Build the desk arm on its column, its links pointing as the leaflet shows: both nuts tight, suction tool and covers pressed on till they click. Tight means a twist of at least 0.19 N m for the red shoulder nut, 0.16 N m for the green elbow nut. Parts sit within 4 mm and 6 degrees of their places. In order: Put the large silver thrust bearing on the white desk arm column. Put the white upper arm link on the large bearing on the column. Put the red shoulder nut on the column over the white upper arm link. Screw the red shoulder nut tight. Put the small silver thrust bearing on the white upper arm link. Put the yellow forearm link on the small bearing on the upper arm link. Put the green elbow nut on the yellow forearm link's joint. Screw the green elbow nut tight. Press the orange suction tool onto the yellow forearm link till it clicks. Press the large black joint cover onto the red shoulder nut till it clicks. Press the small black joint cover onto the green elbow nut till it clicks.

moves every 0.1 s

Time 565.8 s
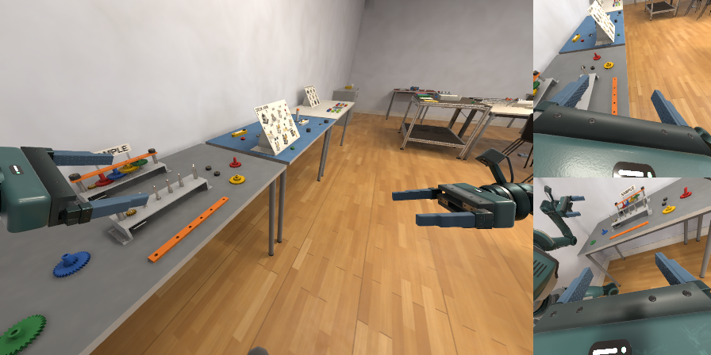C531 R572559323407527523530526592110e625576242 L439537321544538581575534443110e375576252 E498531

hold
hold
B501499501
B501498501
B502496501
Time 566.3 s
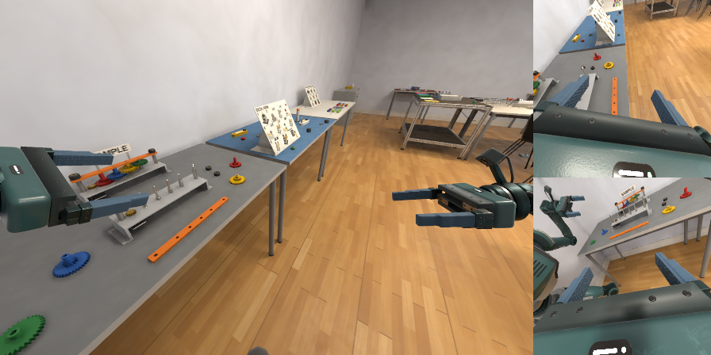C531 R572559323407527523530526592110e625576242 L439537321544538581575534443110e375576252 E498531

B503495502
B504494503
B504493503
B505492504
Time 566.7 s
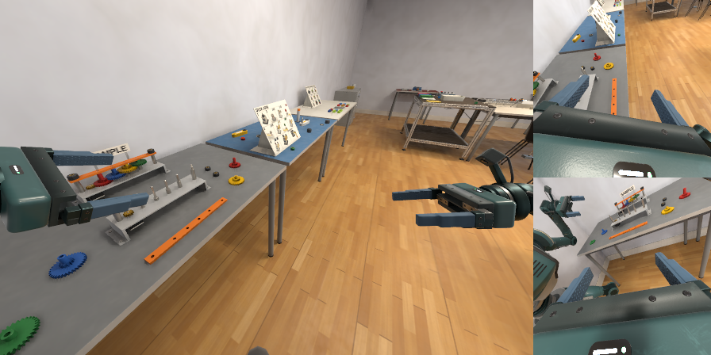C531 R572559323407527523530526592110e625576241 L439537321544538581575534443110e375576252 E498531

B505491504
B506489505
B507488505
B508487506
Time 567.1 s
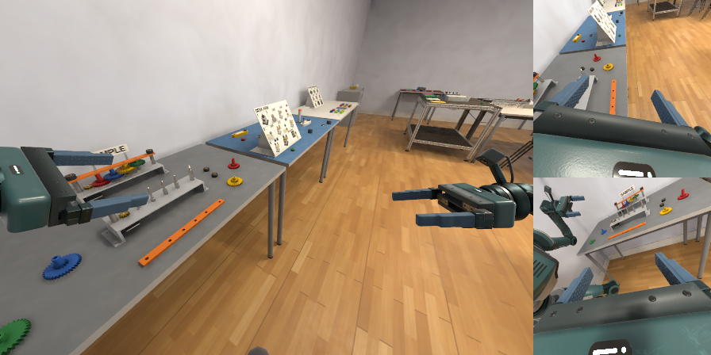C531 R572559323407527523530526592110e625576242 L439537321544538581575534443110e375576252 E498531

B508486506
B508485507
B509484507
B510483508
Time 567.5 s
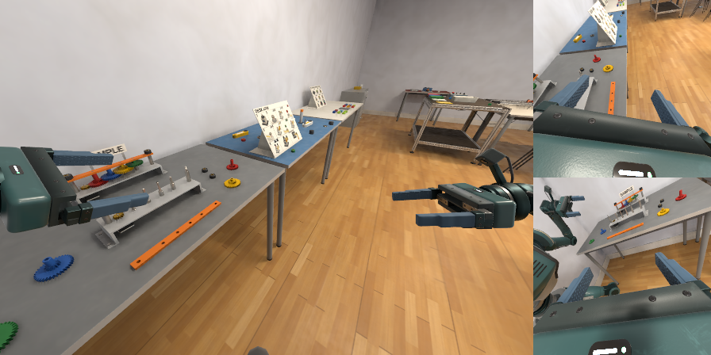C531 R572559323407527523530526592110e625576242 L439537321544538581575534443110e376576252 E498531

B511482508
B511481509
B512480509
B513479510
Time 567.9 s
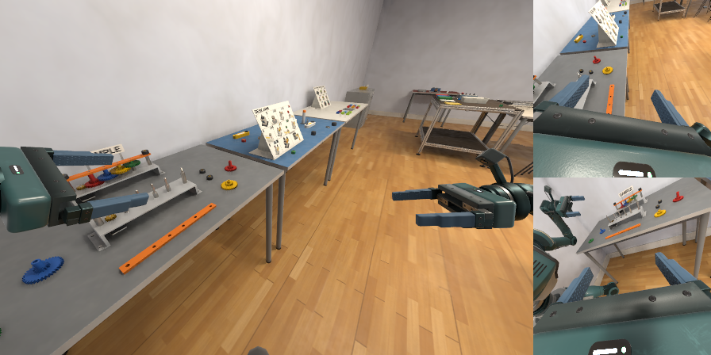C531 R572559323407527523530526592110e624576241 L439537321544538581575534443110e374576252 E498531

B513477510
B513477510
B514476511
B515475511
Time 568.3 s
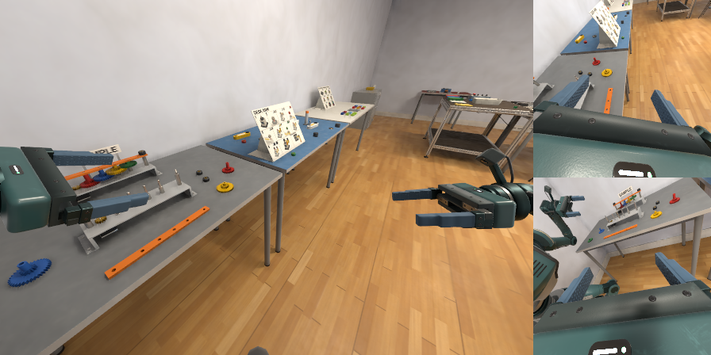C531 R572559323407527523530526592110e625576242 L439537321544538581575534443110e375576252 E498531

B516474512
B516473512
B517472513
B517471513
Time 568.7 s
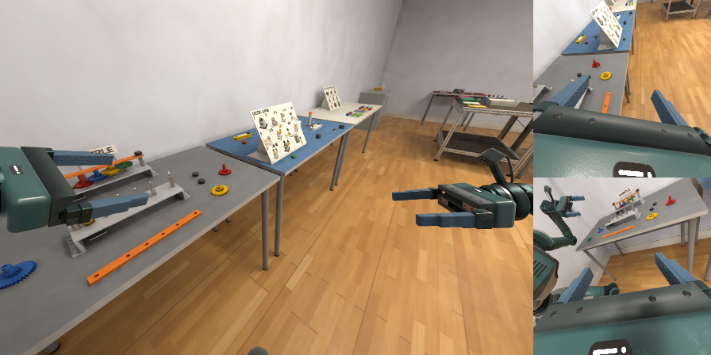C531 R572559323407527523530526592110e625576242 L439537321544538581575534443110e375576252 E498531

B517470513
B518470513
B519469514
B519469515
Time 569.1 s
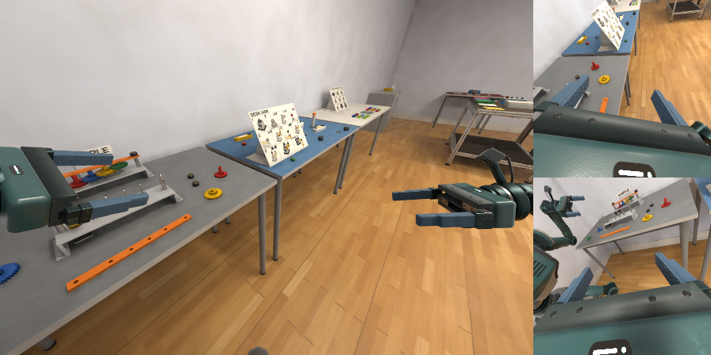C531 R572559323407527523530526592110e624576240 L439537320544538581575534443110e374576252 E498531

B519468515
B520467515
B520466515
B520466516
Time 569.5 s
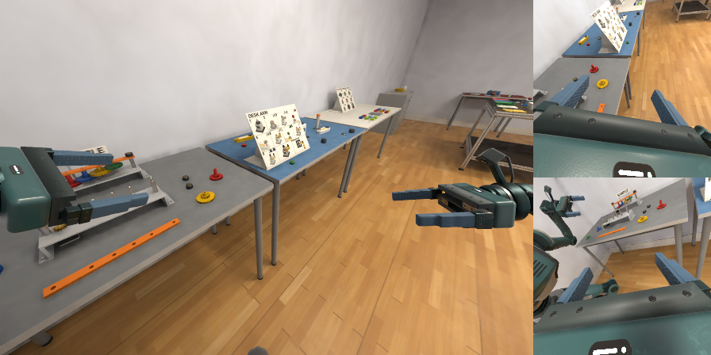C531 R572559323407527523530526592110e624576240 L439537321544538581575534443110e374576252 E498531

B521465516
B522464516
B522463516
B522463517
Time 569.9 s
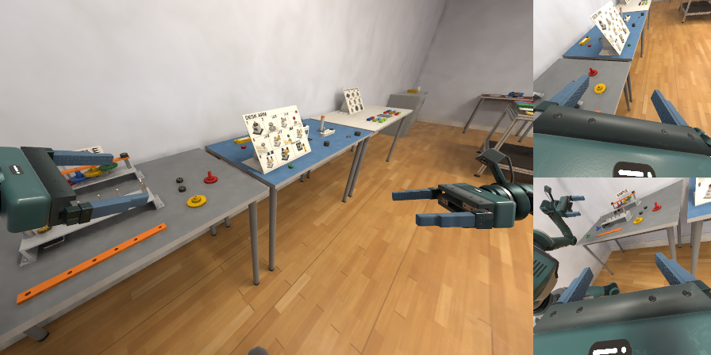C531 R572559323407527523530526592110e623576240 L439537321544538581575534443110e374576252 E498531

B522463517
B522462517
B523461518
B523461518
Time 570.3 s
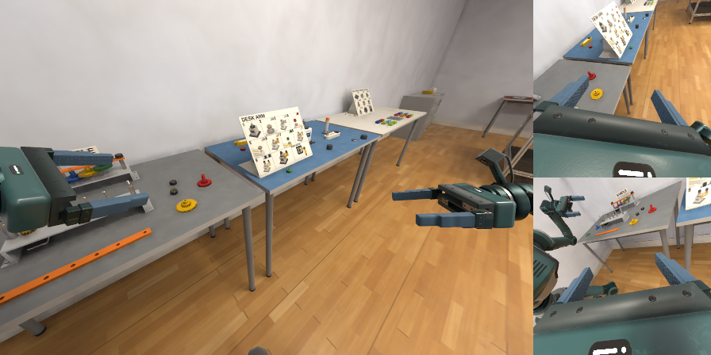C531 R572559323406527523530526592110e623576240 L439537321544538581575534443110e373576252 E498531

B523462517
B524461518
B524461518
B524460518
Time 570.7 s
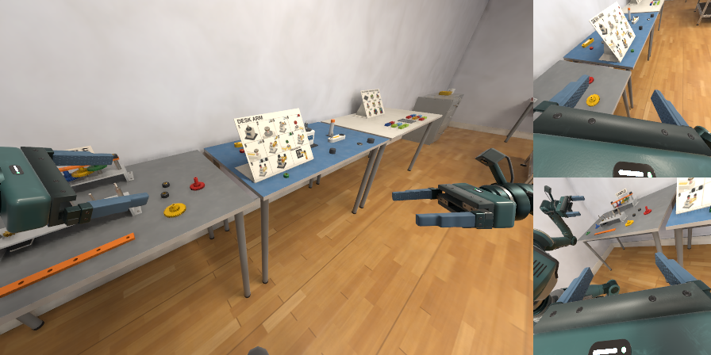C531 R572559323407527523530526592110e623576240 L439537320544538581575534443110e373576251 E498531

B524460518
B524459519
B524459518
B524459518
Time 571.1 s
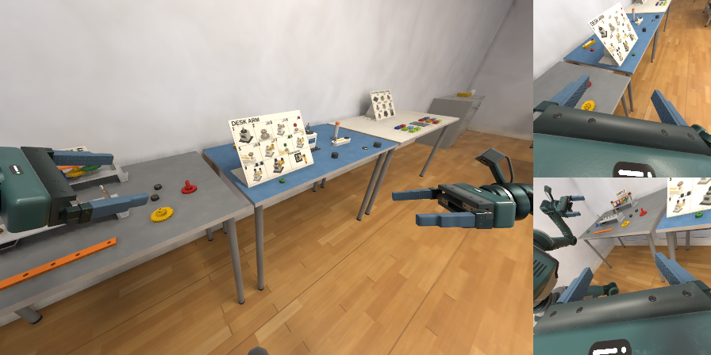C531 R572559323407527523530526592110e623576240 L439537321544538581575534443110e373576252 E498531

B525459519
B525459519
B525459519
B524460518
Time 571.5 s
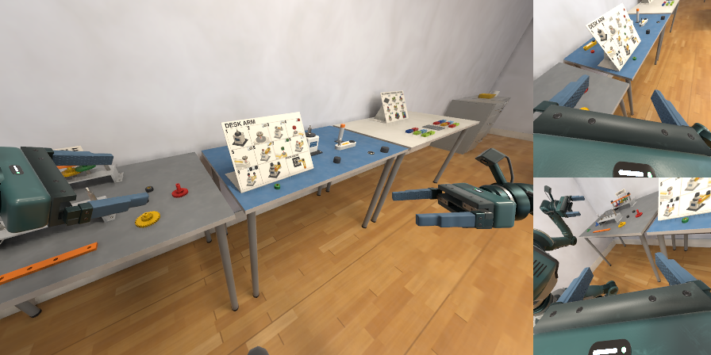C531 R572559323407527523530526592110e623576240 L439537321544538581575534443110e373576252 E498531

B525459519
B524459518
B524459518
B524459518
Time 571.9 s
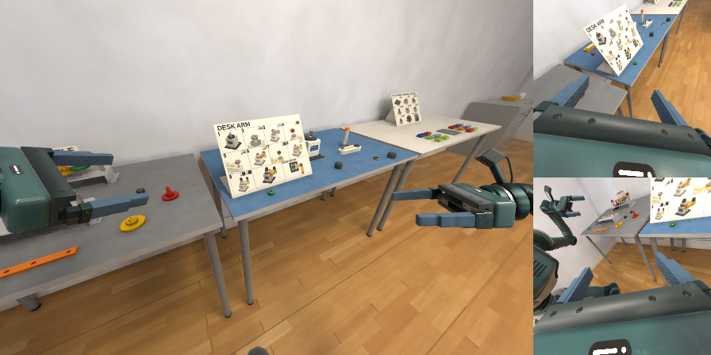C531 R572559323407527523530526592110e625576242 L439537321544538581575534443110e375576252 E498531

B525460519
B525460519
B524460518
B523460518
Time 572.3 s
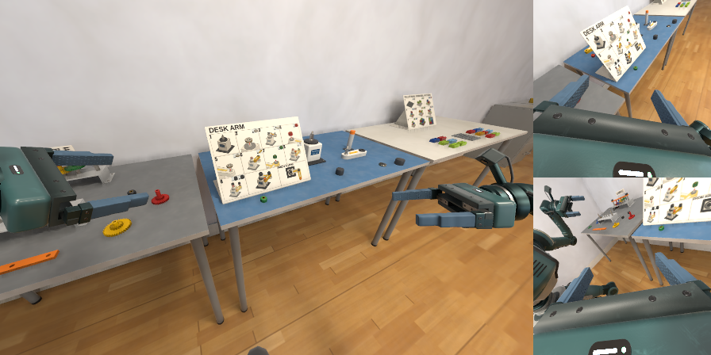C531 R572559323407527523530526592110e625576242 L439537321544538581575534443110e376576252 E498531

B523461518
B524461518
B524461518
B523461517
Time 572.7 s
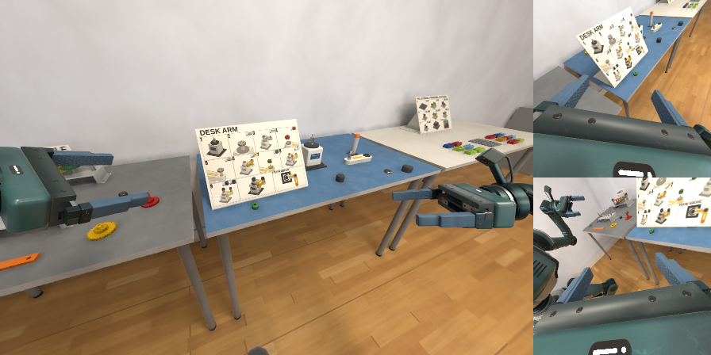C531 R572559323407527523530526592110e623576240 L439537320544538581575534443110e373576251 E498531

B522462517
B522463517
B523462517
B522463517
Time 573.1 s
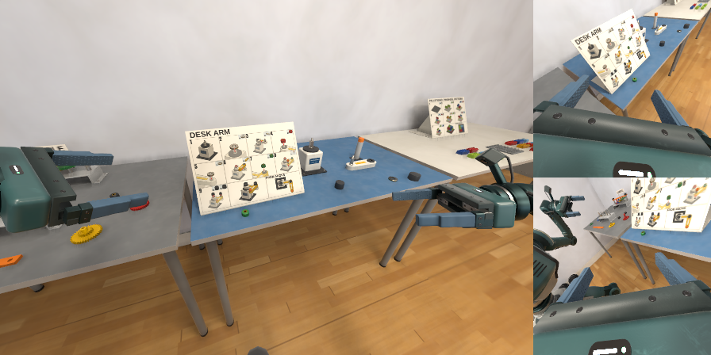C531 R572559323407527523530526592110e625576242 L439537321544538581575534443110e376576252 E498531

B522464517
B521464516
B521465516
B521466516
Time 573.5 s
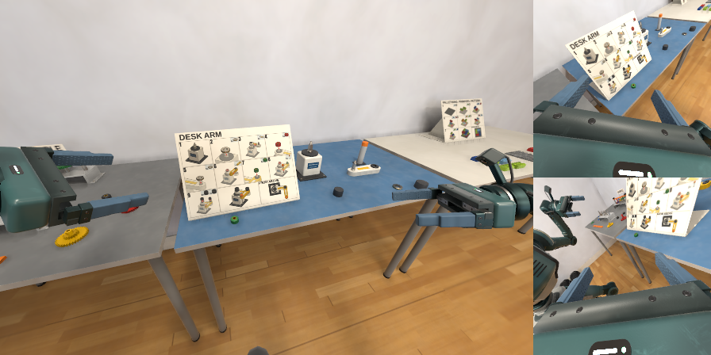C531 R572559323406527523530526592110e623576240 L439537321544538581575534443110e374576252 E498531

B520466515
B520466515
B519467515
B519469514
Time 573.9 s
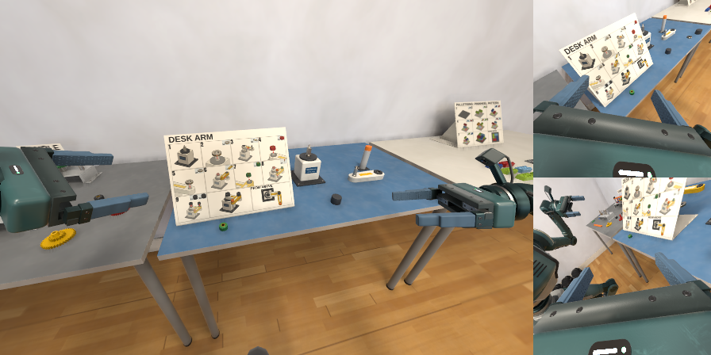C531 R572559323407527523530526592110e624576240 L439537320544538581575534443110e374576252 E498531

B518469514
B518470514
B518470513
B517471513
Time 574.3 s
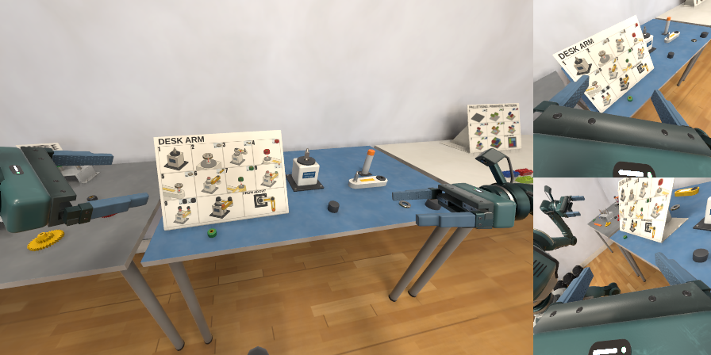C531 R572559323407527523530526592110e624576240 L439537321544538581575534443110e374576252 E498531

B516472513
B516473512
B516474512
B515475511
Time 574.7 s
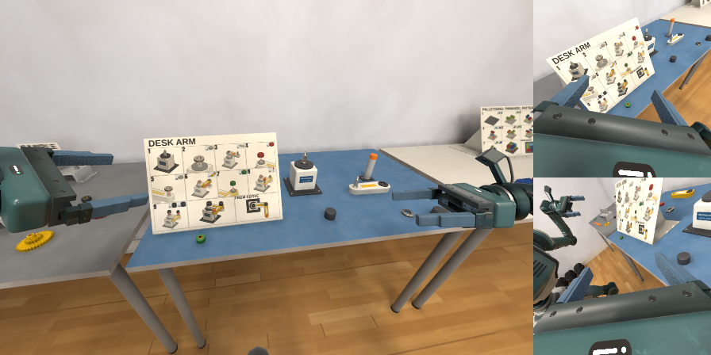C531 R572559323407527523530526592110e625576242 L439537321544538581575534443110e375576252 E498531

B514476511
B514477511
B513478510
B512478509
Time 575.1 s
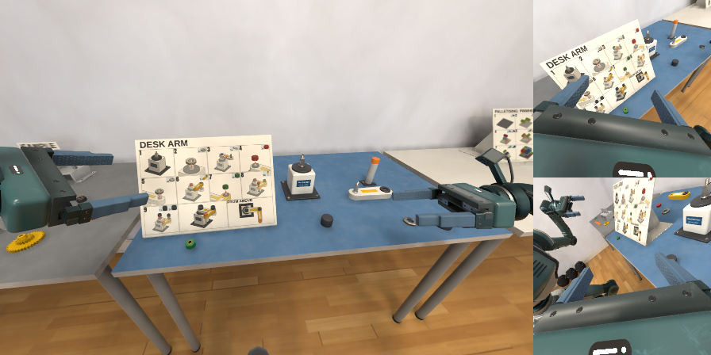C531 R572559323407527523530526592110e625576242 L439537320544538581575534443110e375576252 E498531

B512479509
B512481509
B511482508
B510483508
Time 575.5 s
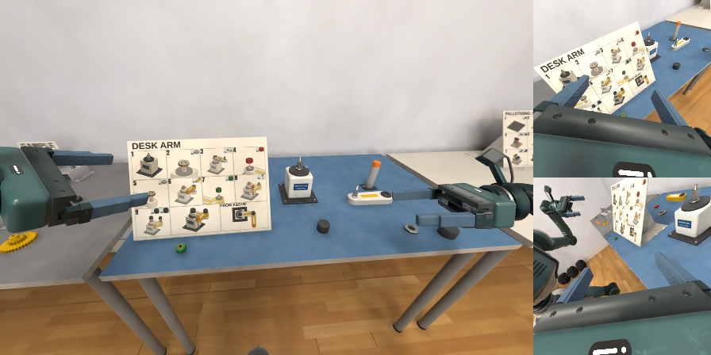C531 R572559323407527523530526592110e625576241 L439537321544538581575534443110e375576252 E498531

B509484508
B509485507
B508486506
B507487506
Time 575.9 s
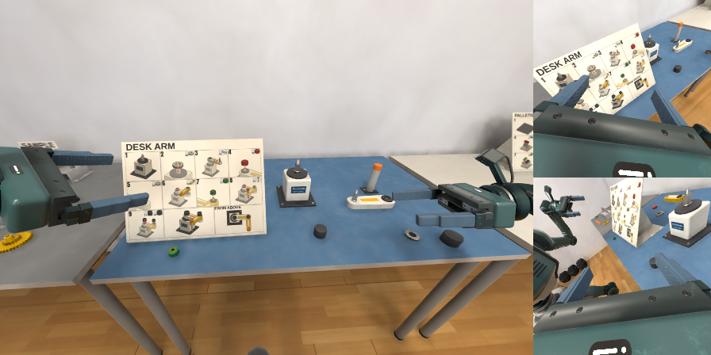C531 R572559323407527523530526592110e625576242 L439537321544538581575534443110e375576252 E498531

B507488505
B506489505
B506491504
B505492504
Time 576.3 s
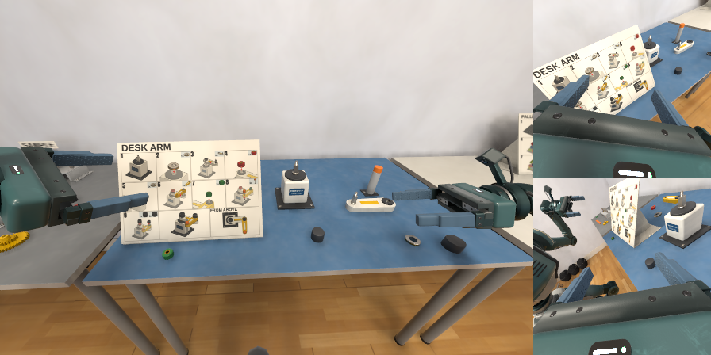C531 R572559323406527523530526592110e625576242 L439537321544538581575534443110e375576252 E498531

B504493503
B503494503
B503495502
B502496502
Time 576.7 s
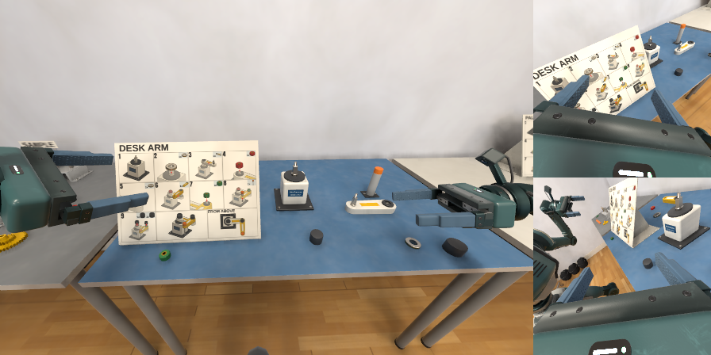C531 R572559323407527523530526592110e625576242 L439537321544538581575534443110e375576252 E498531

B501497501
hold
hold
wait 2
R500496500e500496500 L500496500e500496500
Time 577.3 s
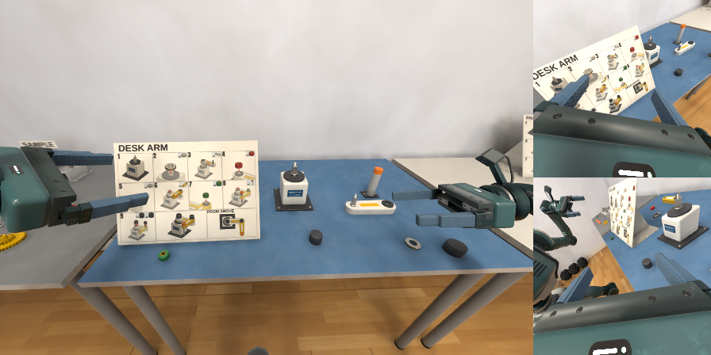C531 R572559323407527523530526592110e625576242 L439537321544538581575534443110e375576252 E498531

R500489500e500489500 L500489500e500489500
R500482500e500482500 L500482500e500482500
R500477500e501478501 L500477500e499476501
R500474500e501476501 L500474500e497473502
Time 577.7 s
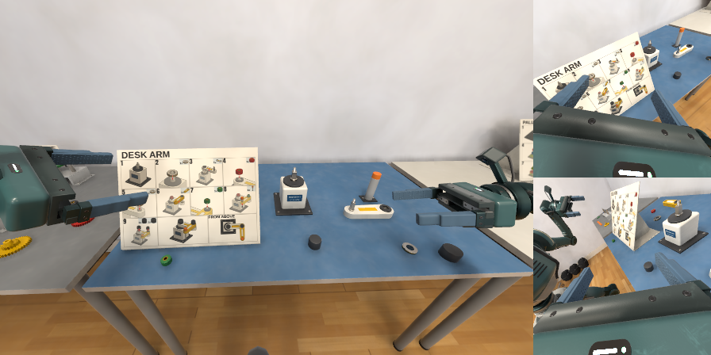C531 R572558323407527523530526592110e626576242 L439536321544538581575534443110e375575252 E498531

R500476500e501478501 L500476500e499476501
R500478500e500479500 L500478500e500478501
R500480500e500480500 L500480500e500480500
R500481500e500481500 L500481500e500481500
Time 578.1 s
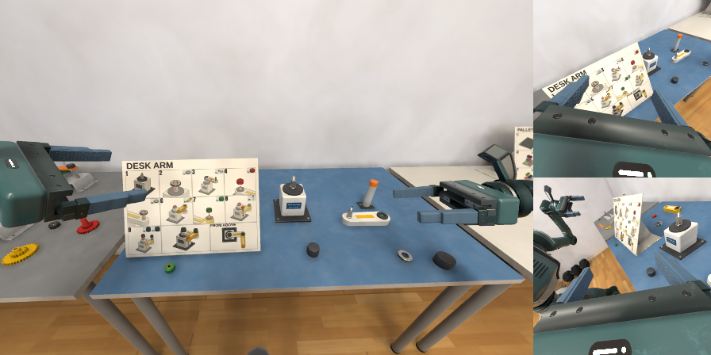C531 R572557323407527523530526592110e626575242 L439535321544538581575534443110e375573253 E498531

R500482500e500482500 L500482500e501482499
R500481500e500481500 L500481500e501481500
R500481500e500480500 L500481500e500481500
R500483500e500482499 L500483500e501483499
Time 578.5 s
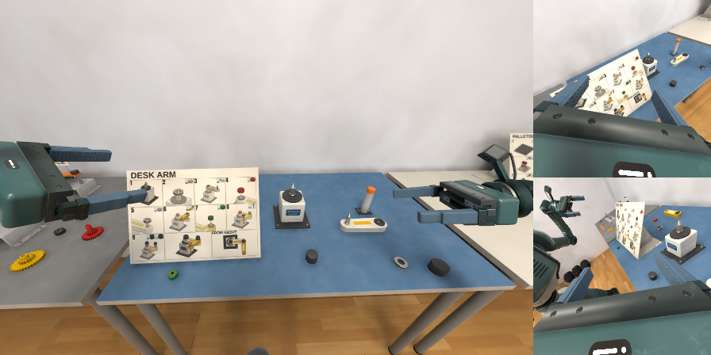C531 R572557323407527523530526592110e626575242 L439535321544538581575534443110e375574253 E498531

R500488500e498485498 L500488500e503489497
hold
hold
hold
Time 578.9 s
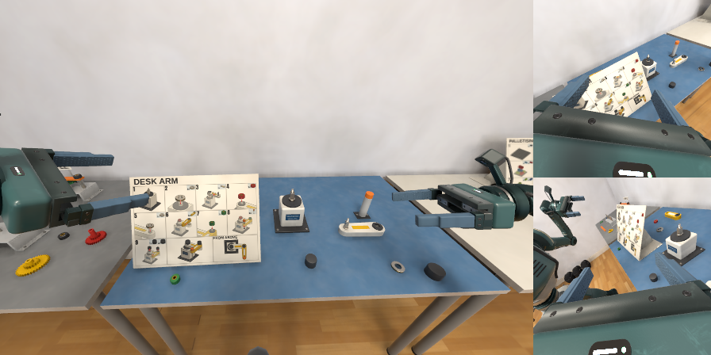C531 R572559323407527523530526592110e625576242 L439537321544538581575534443110e376576252 E498531

hold
hold
B501500500
B508500500
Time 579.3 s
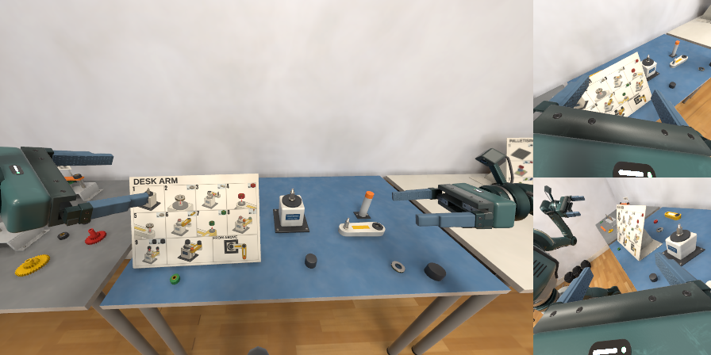C531 R572559323407527523530526592110e625576242 L439537321544538581575534443110e375576252 E498531

B520501500
B533502500
B544503499
B553504499
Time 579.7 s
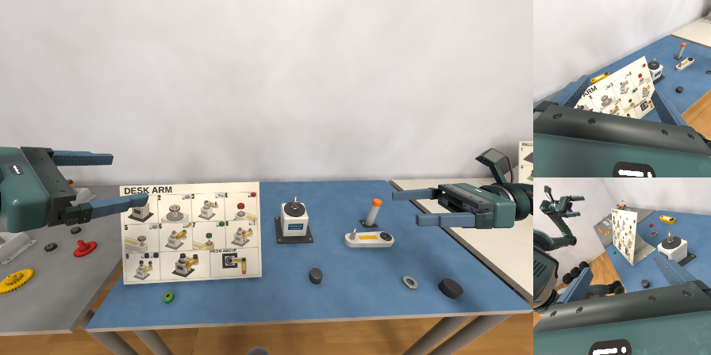C531 R572558323407527524531526592110e625576242 L439537321544538581575534443110e375576252 E498531

B559505499
B562505500
B562504500
B559504499
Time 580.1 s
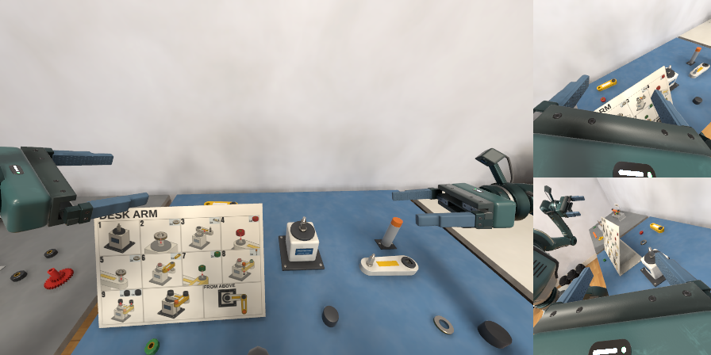C531 R572559323407527523530526592110e626576239 L439537321544538581575534443110e376576249 E498531

B553503499
B545503499
B535502500
B522502500
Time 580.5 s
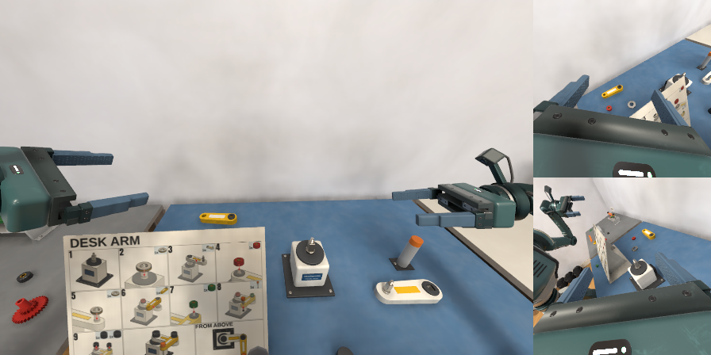C531 R572559322407527523530527592110e626576240 L439537320544539581575534443110e376575250 E498531

B509501500
hold
hold
hold
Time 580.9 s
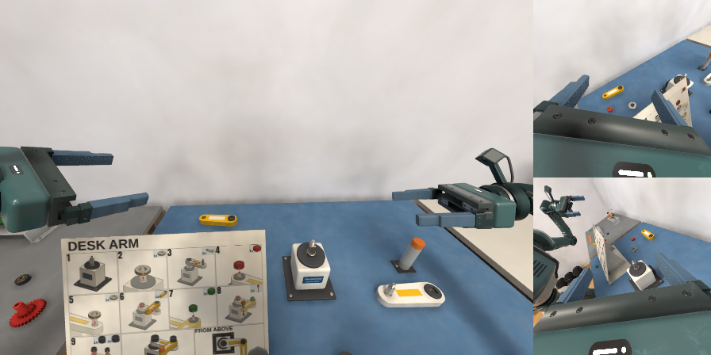C531 R572559323407527523530526592110e625576242 L439537321544538581575534443110e375576252 E498531

hold
hold
hold
E497507
E488529
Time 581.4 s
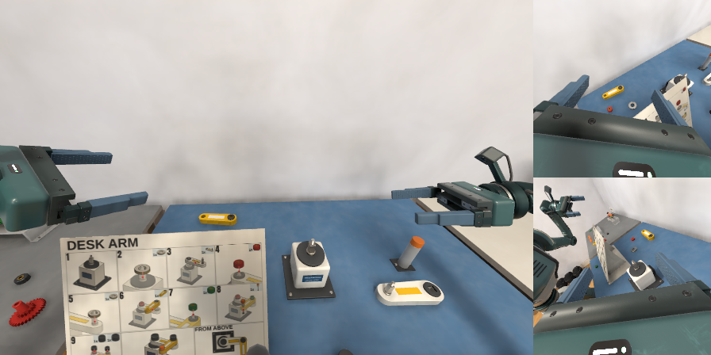C532 R571558323406527523530526592110e625576243 L438537320544538581575534443110e375575251 E497532

E477559
E468581
E467582
E476560
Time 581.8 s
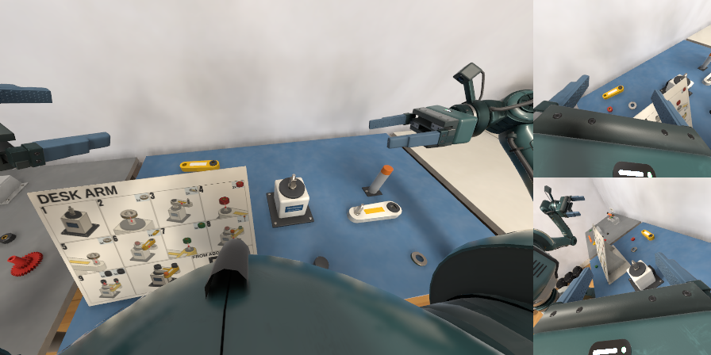C550 R559552336404527511518526595110e623570263 L427531316533538586582534453110e374569239 E490550

hold
hold
hold
hold
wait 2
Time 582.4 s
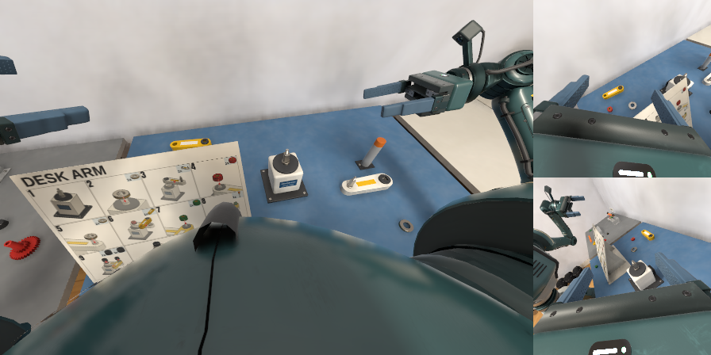C554 R556551339404527508515526595110e622568268 L425529315530538587583534456110e373568237 E488554

R486501502501499498466
R470503503501499496500
R457505505501498494500
R449505506502498493500
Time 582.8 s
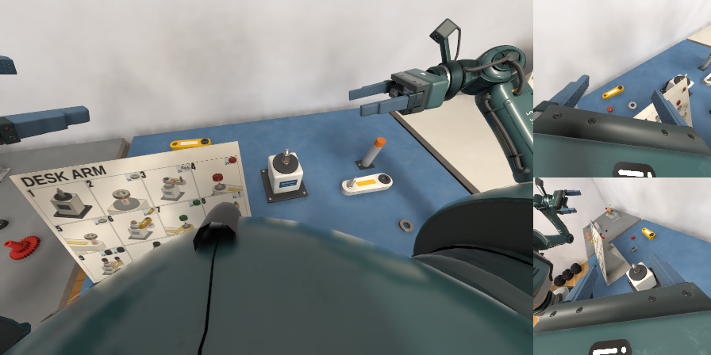C554 R544552340405532506514525596087e622565273 L425529315530538587583534456110e373568237 E488554

R446505506502498493500e486498534
R445506506502498493500e478505538
R445506506502498493500e471507541
R445506506502498492500
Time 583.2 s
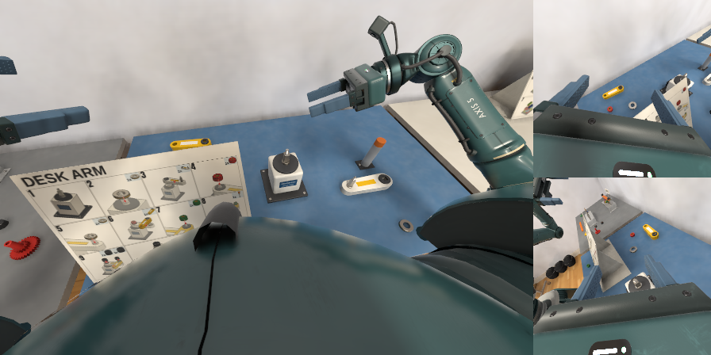C554 R521555343409542503513520597076e613566289 L425529315530538587583534456110e373568237 E488554

R445505506502498492500
R445505507503498493500
R445506506503498493500
R444506506502498492500
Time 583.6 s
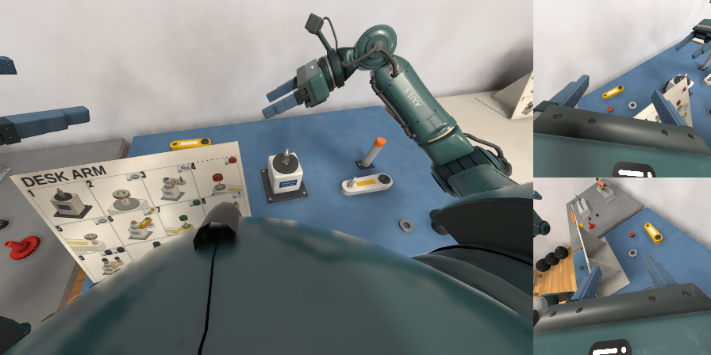C554 R497558346415552501511515598076e596567306 L425529315530538587583534456110e373568237 E488554

R444505506502498492500
R445505506502498493500
R445506505502498493500
R446508506502498492500
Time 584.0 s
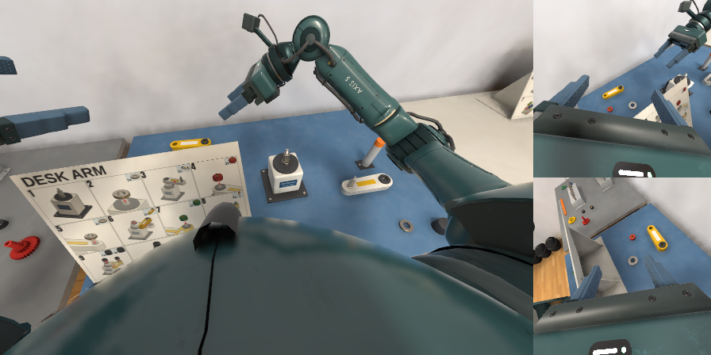C554 R474560349421562500509511599076e575563319 L425529315530538587583534456110e373568237 E488554

R447514505502498492500
R451523505503498491500
R458534504503497491500
R468543503503497491500
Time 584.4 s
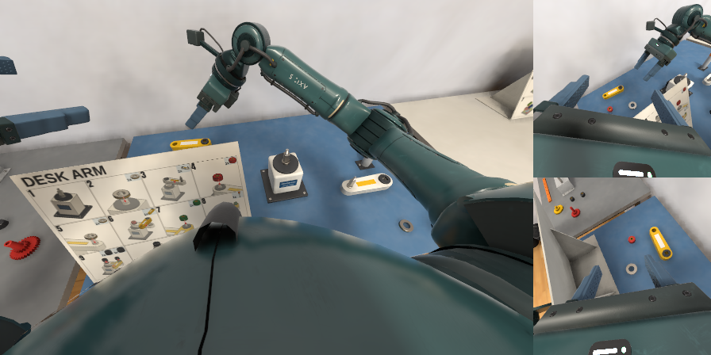C554 R455568351429570499506507600076e555559323 L425529315530538587583534456110e373568237 E488554

R479551502503498491500e475511494
R488556501502498492500
R494557500502497492500
R496557500502497492500
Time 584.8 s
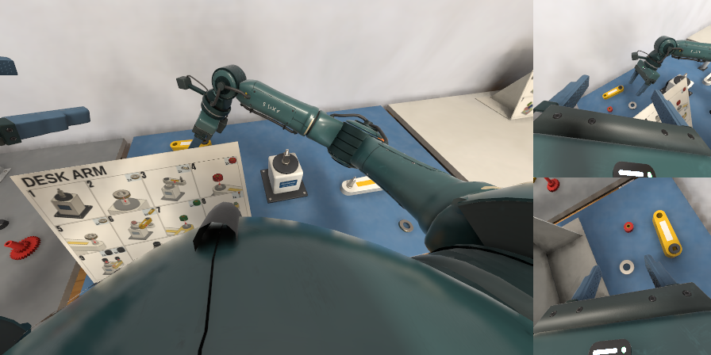C554 R447591352439579499503504600076e546564321 L425530315530538587583534456110e374568237 E488554

R497552500502498493500
R498547500502499494500
R499535500502499495500
R499522500501499497500
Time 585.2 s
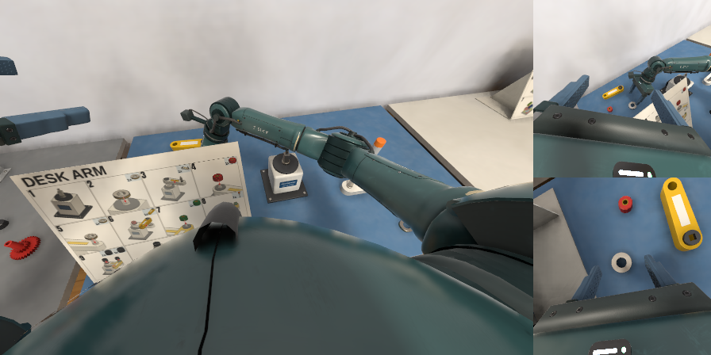C554 R446612352447585499500501600076e541569318 L425530315530538587583534456110e374568237 E488554

R499510500
R500503500
hold
hold
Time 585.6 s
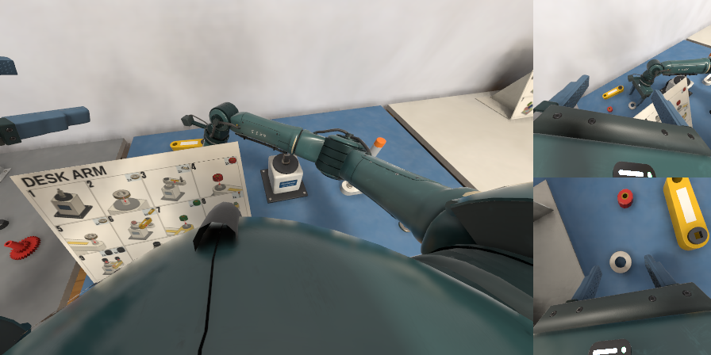C554 R445616352449586499499500600076e540569317 L425530315530538587583534456110e374568237 E488554

R495509497
R490518495
R490523495
R494522497
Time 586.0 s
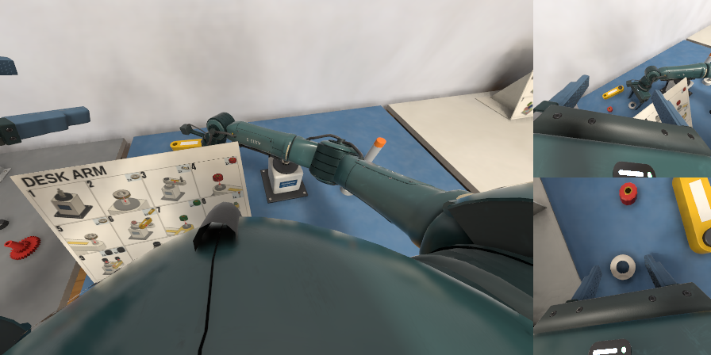C554 R442623350449586499499500600076e537571315 L425530315530538587583534456110e374568237 E488554

R497519498
R499514500
R500507500
R500502500
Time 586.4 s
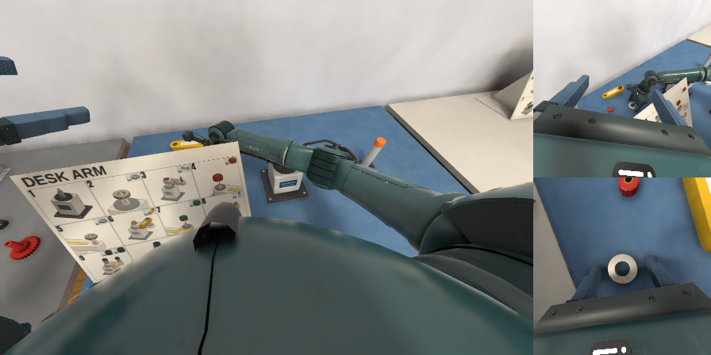C554 R441629350449586500499500600076e535573314 L425530315530538587583534456110e374568237 E488554

hold
hold
R500500500500500500469
hold
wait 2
